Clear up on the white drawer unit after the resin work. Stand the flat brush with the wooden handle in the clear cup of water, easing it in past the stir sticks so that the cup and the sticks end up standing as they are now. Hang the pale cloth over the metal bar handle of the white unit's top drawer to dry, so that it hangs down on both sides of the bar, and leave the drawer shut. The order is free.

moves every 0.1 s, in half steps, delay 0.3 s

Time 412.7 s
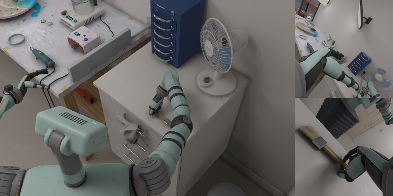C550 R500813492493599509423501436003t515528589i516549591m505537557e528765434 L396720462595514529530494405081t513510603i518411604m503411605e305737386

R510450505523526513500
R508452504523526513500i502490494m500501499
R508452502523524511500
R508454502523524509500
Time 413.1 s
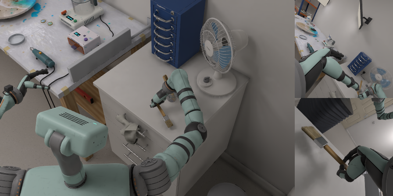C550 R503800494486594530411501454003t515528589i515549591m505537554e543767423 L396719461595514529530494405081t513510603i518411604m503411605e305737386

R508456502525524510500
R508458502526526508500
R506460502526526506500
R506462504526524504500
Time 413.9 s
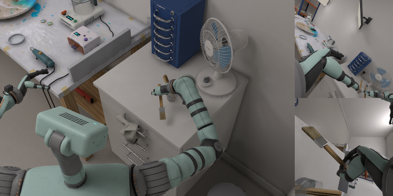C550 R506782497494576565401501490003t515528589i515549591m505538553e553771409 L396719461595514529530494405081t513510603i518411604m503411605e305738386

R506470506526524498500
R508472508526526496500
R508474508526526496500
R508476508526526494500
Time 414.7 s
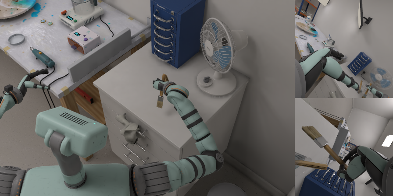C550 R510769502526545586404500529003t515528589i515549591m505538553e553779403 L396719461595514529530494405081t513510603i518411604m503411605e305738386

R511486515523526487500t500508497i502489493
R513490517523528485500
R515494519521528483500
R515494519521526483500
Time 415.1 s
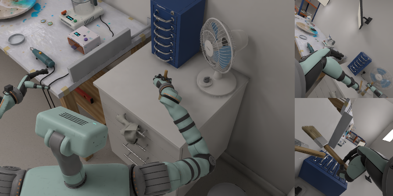C550 R513765505546526585412500547003t515528589i515549591m505538553e546787404 L396719461595514529530494405081t513510603i518411604m503411605e305738386

R513496519519524485500
R507498510513516489500
hold
hold
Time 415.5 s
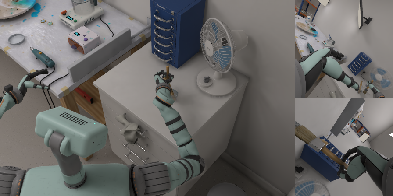C550 R517762510564506577423500564003t514528590i518548591m505538553e537794406 L396719461595514529530494405081t513510603i518411604m503411605e305738386

hold
R502498502512492505500t502509497
R504500506523484509500
R506508502524484507500
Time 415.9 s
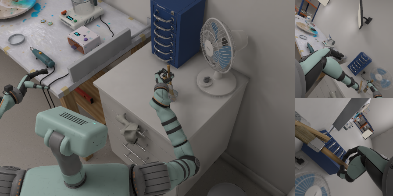C550 R518762511569499572428500569003t514528590i518548591m505538553e533796407 L396719461595514529530494405081t513510603i518411604m503411605e305738386

R504514498518488505500
R502524496512494503500
R502530496508498498500t503509496
R500534496506500498500
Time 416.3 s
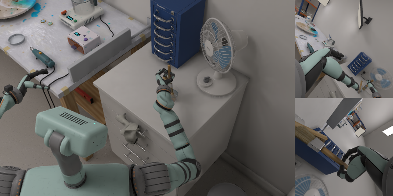C550 R518763512563492577422488562003t514527590i518548591m505538553e534798403 L396719461595514529530494405081t513510603i518411604m503411605e305738386

R500538496504500498500
R500536496502500496500
R500532496502500496500
R500530496504500498500
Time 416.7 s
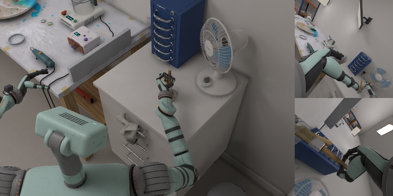C550 R519770512561487578421483559003t515527590i518548591m505538553e530803399 L396719461595514529530494405081t513510603i518411604m503411605e305738386

R498528496504500498500
R498524496502500496500
R498516496504502496500
R498508496
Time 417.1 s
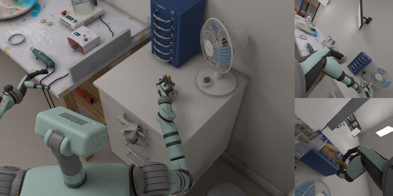C550 R518779512560484578420484558003t515527590i518548591m505538553e523808394 L396719461595514529530494405081t513510603i518411604m503411605e305738386

R500500498500500500500
hold
hold
R502498494t503510496
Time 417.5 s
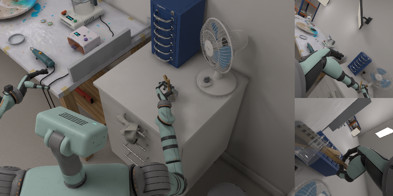C550 R518782511560481577420484558003t515527590i518548591m505538553e520810393 L396719461595514529530494405081t513510603i518411604m503411605e305738386

R500498492498502500500
R500498492496502500500
R502498494496502500500
R502498496
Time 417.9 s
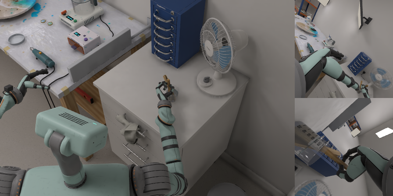C550 R518782511560481578420484558003t516527590i518548591m505538553e520810393 L396719461595514529530494405081t513510603i518411604m503411605e305738386

hold
hold
R502494498
R502492498498500500500
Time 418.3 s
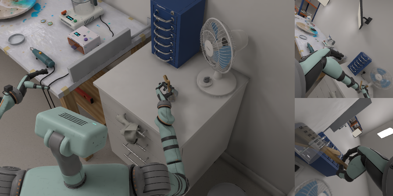C550 R518782510561483577421486560003t516527590i518548591m505538553e522810393 L396719461595514529530494405081t513510603i518411604m503411605e305738386

R502490496494500500500
R502490496488500499500
R500494496490500499500
hold
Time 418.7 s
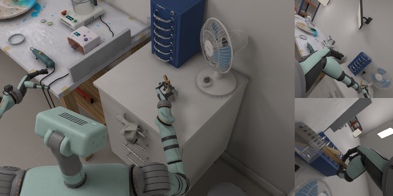C550 R518782510561484577421487560003t517527590i518548591m505538553e524809393 L396720462595514529530494405081t513510603i518411604m503411605e305738386

hold
R500500500500500498500
R498502500498500498500
R498500500498500498500
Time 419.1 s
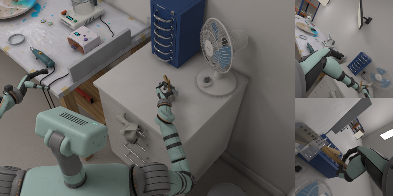C550 R518781510561488578421491561003t517527590i518548591m505538553e528807394 L396719461595514529530494405081t513510603i518411604m503411605e305738386

hold
hold
Rt502507498i499492495
Rt501503499i500497498
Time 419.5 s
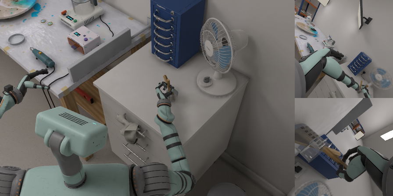C550 R518782510561488578421492561003t517527590i518548591m505538553e528807394 L396719461595514529530494405081t513510603i518411604m503411605e305738386

Rt500499500i501500500
Ri501501500
Rt500498500i501502500
Rt500498500i500503500
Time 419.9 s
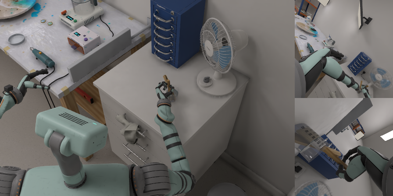C550 R518782510561488578421493561004t517526591i518549591m505538553e528807394 L396719461595514529530494405081t513510603i518411604m503411605e305738386

Rt499494501i500507500m500500501
Rt498491500i499512500m500499505
Ri497510500m500500505
Rt498496499i496506500m500500505
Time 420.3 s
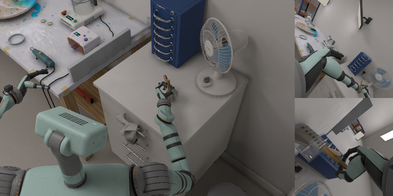C550 R518782510561488578421493561007t517524591i519551591m505538553e528807394 L396719461595514529530494405081t513510603i518411604m503411605e305738386

Rm500500505
Ri498501500
hold
R500496496i499500500m500500501
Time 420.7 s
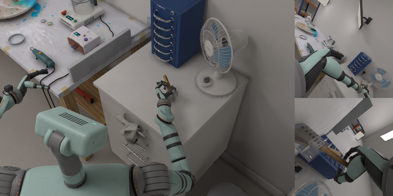C550 R518782510561488578421493561021t515516591i516562591m505537558e528807394 L396719461595514529530494405081t513510603i518411604m503411605e305738386

R498496494
R496498494
R496498494
R496496494
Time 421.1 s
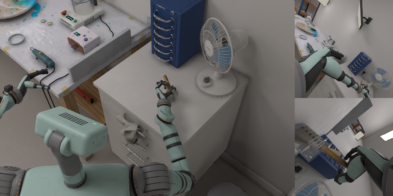C550 R518782510561488578421493561021t514516590i514563591m505537562e528807394 L396719461595514529530494405081t513510603i518411604m503411605e305738386

R496496492
R494496492
R493496490
R487494483
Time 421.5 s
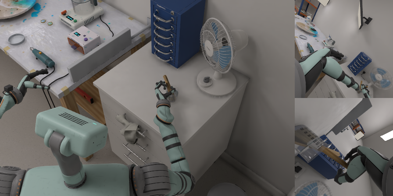C550 R517782509561488578421493561021t514516590i514563591m505537562e528807393 L396719461595514529530494405081t513510603i518411604m503411605e305738386

R481490477
R478482469
R474472458
R471462450
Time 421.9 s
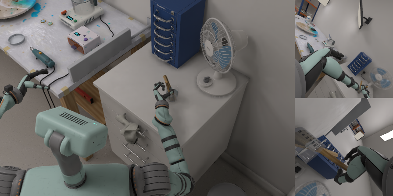C550 R514781506561488578421493561021t514516590i514563591m505537562e527808391 L396719461595514529530494405081t513510603i518411604m503411605e305738386

R469452442
R468448436
R470450440
R480468463
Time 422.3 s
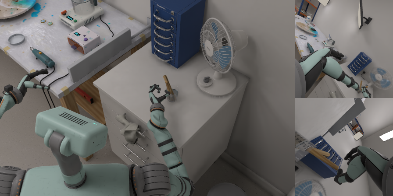C550 R509776498561488578421493561021t514516590i514563591m505537562e527809388 L396719461595514529530494405081t513510603i518411604m503411605e305738386

hold
R502496498
hold
hold
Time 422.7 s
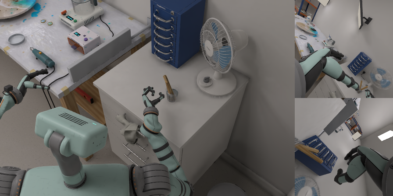C550 R502767487561488578421493561021t514516590i514563591m505537562e526811386 L396719461595514529530494405081t513510603i518411604m503411605e305738386

hold
hold
hold
hold
